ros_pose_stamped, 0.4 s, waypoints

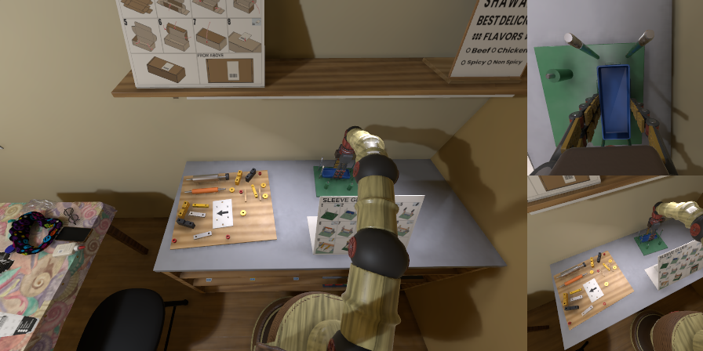R 844 -45 47, 1 1 -100, 99 15 1, 60. Base. Camera 54 208 932, 60 14 -79, 22 -98 0
pose: {position: {x: 0.8441, y: -0.0450, z: 0.0475}, orientation: {x: -0.652, y: -0.758, z: -0.006, w: 0.001}}
gripper: {position: 0.0595}
base: {forward: 0.0000, left: 0.0000, turn_left: 0.000}

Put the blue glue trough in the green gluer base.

pose: {position: {x: 0.8435, y: -0.0449, z: 0.0397}, orientation: {x: -0.652, y: -0.758, z: -0.004, w: 0.003}}
gripper: {position: 0.0556}
base: {forward: 0.0002, left: 0.0000, turn_left: 0.000}
